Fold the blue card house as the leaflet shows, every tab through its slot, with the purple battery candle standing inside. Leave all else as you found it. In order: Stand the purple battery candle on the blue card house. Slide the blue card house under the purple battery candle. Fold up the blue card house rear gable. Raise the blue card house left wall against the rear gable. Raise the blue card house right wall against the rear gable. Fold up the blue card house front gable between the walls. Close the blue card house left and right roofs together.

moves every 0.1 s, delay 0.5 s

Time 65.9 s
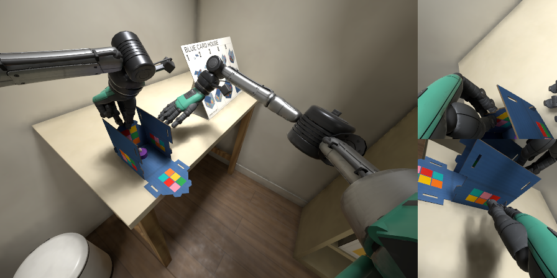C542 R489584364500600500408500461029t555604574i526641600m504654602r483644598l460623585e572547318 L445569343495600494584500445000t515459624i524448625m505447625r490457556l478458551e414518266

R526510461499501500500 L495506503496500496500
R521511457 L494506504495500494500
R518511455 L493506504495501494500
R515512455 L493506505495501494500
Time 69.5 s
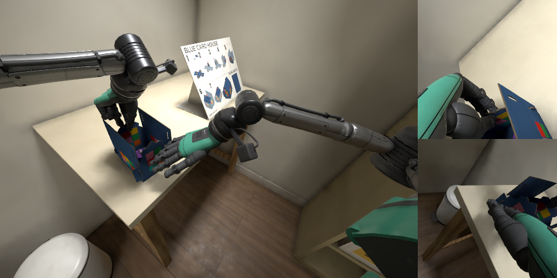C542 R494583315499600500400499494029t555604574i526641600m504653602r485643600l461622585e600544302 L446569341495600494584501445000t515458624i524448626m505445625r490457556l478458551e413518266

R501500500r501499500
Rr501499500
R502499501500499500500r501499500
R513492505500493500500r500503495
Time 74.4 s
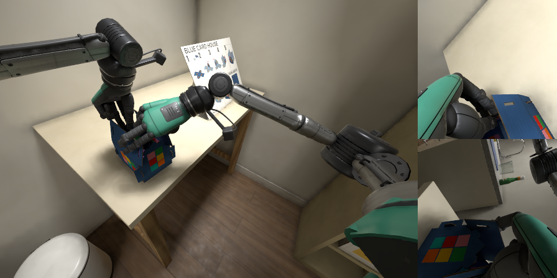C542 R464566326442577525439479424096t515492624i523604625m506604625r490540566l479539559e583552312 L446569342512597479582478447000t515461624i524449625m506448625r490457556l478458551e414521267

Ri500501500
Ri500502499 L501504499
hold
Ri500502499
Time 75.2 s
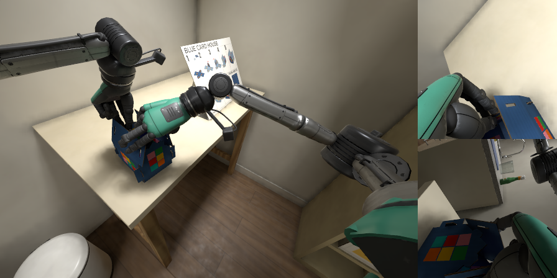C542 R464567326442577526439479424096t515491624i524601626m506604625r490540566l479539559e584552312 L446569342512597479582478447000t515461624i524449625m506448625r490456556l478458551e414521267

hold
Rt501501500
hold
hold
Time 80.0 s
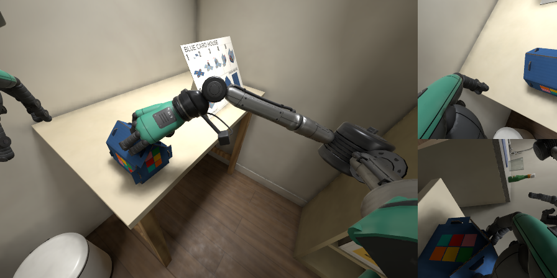C542 R463569323446578532437487423051t512513624i523580625m506579624r490541561l479540555e582551313 L423547305503600492535491407096t515512623i523397625m507393626r490459566l479461559e380520221

hold
hold
hold
hold
hold
hold
hold
hold
hold
hold
Rt506507500i500497500
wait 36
L500500501
hold
hold
hold
hold
hold
hold
hold
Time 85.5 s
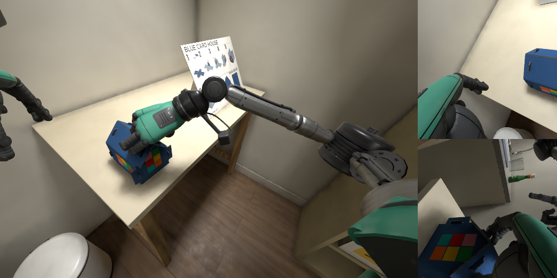C542 R463569323446578532437488423051t512513624i522580625m506579624r490541561l479540555e582551313 L423547305503600492535491407096t515512623i524396625m507393626r490459566l479461559e380520221

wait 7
R499504499
R499499499t503503500i500499500
R500492499t500499500i500501500
R503479498m500501500
R508467497500501499500e503483502
R521466499498504495500t500493500i501506500m500507500r500500502l500500502
R533470503496508492500t501488500i501512500m500512500l500499502
R541477507495511489500t502484500i501516500m500517500l500499503
R545481509494512487500t502483500i500516501m500518501r500500502l500500502
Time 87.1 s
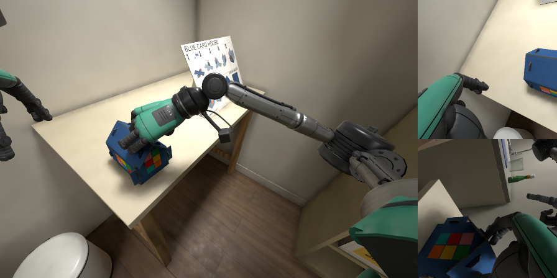C542 R463564323446578531438488423052t513513624i522580625m506579624r490541561l479540555e582549313 L423547305503600492535491407096t515512623i524396625m507393626r490459566l479461559e380520220

R547484510494512486500t501485499i500511500m500515501l500500502
R544485509494512487500r500500502
R527491506496508492500i500504499r500499501
R510497502r500499501
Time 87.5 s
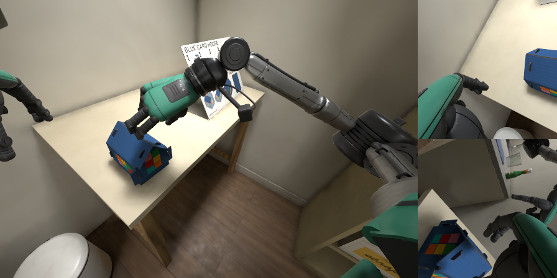C542 R476552324458585533429492430074t514502624i523592625m506591625r490541563l479539557e588541311 L423548305503600492535491407096t515512623i524396625m507393626r490459566l479461559e380520221

R501500501r500499501
hold
hold
hold
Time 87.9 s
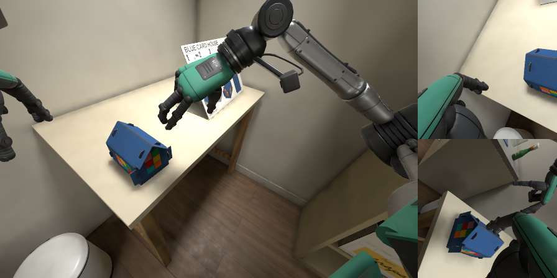C542 R493547328478592531418499443096t515488623i524603625m506606626r490541565l478539559e595536308 L423548305503600492535491407096t515512623i524396625m507393626r490459566l479461559e380520221

hold
hold
hold
hold
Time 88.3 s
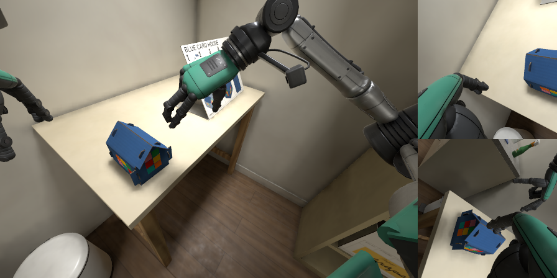C542 R494547328479593531418500443096t515488623i524606624m506606626r490540566l478539559e595536307 L423548305503600492535491407096t515512623i524396625m507393626r490459566l479461559e380520221

hold
hold
hold
hold
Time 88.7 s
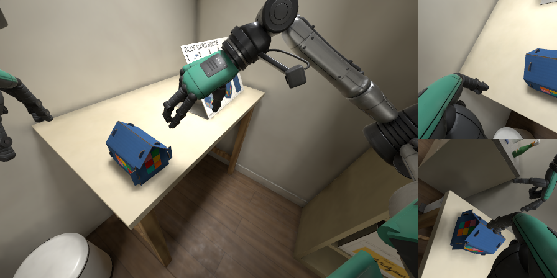C542 R494547328479593531418500443096t515488623i524606624m506606626r490540566l478539559e595536308 L423548305503600492535491407096t515512623i524396625m507393626r490459566l479461559e380520221

hold
hold
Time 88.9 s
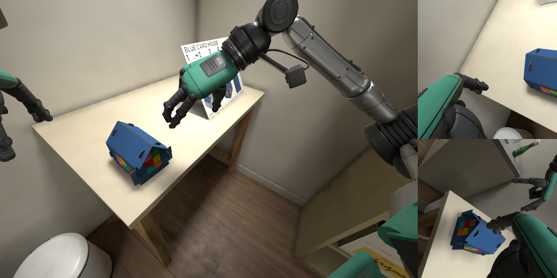C542 R494547328479593531418500443096t515488623i524606624m506606626r490540566l478539559e595536308 L423548305503600492535491407096t515512623i524396625m507393626r490459566l479461559e380520221

hold
hold
hold
hold
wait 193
done
